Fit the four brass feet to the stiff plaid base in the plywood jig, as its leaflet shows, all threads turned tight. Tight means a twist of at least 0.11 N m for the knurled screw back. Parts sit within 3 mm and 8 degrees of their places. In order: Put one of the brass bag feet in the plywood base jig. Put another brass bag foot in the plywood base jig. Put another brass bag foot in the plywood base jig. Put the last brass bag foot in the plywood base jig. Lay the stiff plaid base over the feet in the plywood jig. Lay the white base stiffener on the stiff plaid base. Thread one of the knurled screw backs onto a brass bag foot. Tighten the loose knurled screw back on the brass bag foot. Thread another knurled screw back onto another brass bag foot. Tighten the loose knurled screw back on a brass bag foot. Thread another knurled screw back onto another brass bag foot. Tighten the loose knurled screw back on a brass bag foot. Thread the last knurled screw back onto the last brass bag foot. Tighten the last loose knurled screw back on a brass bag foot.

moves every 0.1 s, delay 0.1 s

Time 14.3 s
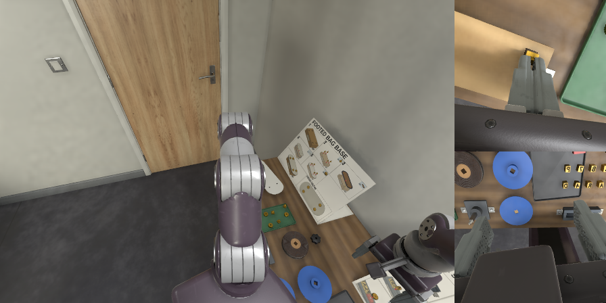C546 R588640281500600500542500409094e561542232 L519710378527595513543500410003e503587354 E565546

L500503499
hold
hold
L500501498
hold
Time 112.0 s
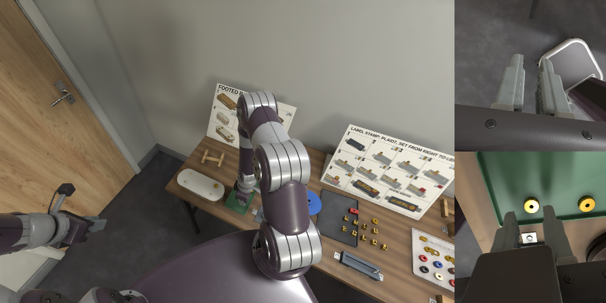C552 R516712344500600499540501592030e516585346 L405651300514591538594500466018e425539255 E477553

R500499499
hold
R501500499
R501506499
R501512499
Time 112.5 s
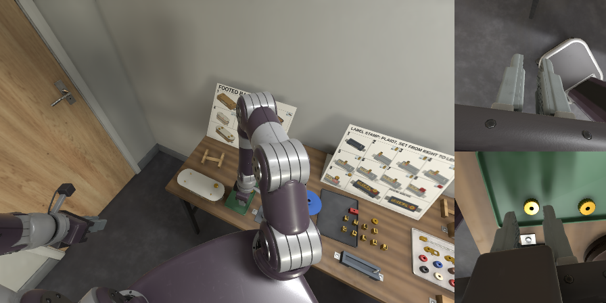C552 R517713344500600499539501592030e516586347 L405651300514591538594500466018e425539255 E477553

R500515499501500500500
R500516498
R500512499
R501506499
hold
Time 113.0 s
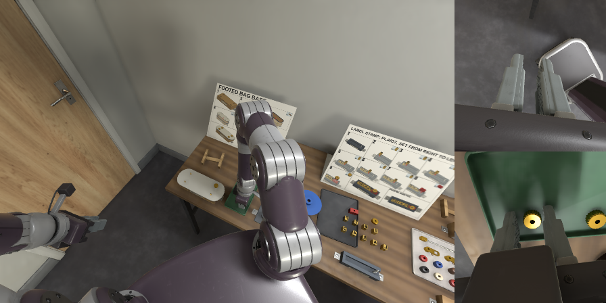C552 R517720344500600500539500592030e515593348 L405651300514591538594500466018e425539255 E477553

hold
hold
R500499500500500500484
hold
hold
hold
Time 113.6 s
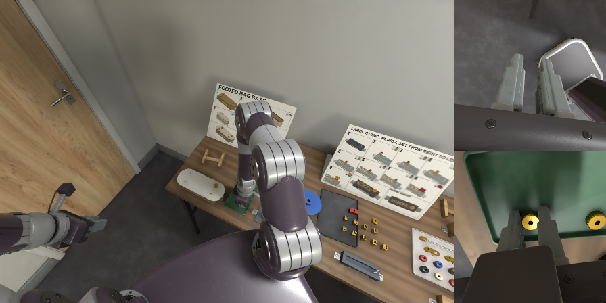C552 R517720344500600500539500592020e515593348 L405651300514591538594500466018e425539255 E477553

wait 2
R500493499500497500500
R500483499500493500500
R498473500500482500500
R494465500500466500500
R484468501500455500500
R472479502500451500500
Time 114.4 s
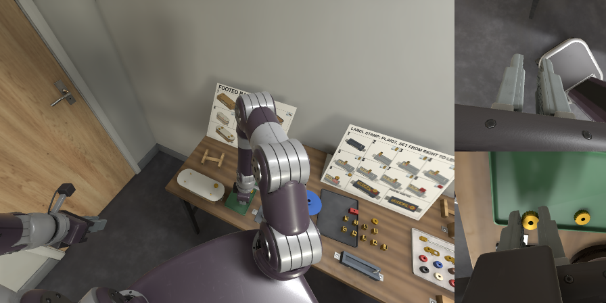C552 R514707345500600501503499600020e513579343 L405651300514592538594500466018e425539255 E477553

R463490503499451500500
R459496504499451500500
R459499503500451500500
R459500503501451501500
R461501502500453501500e470504495
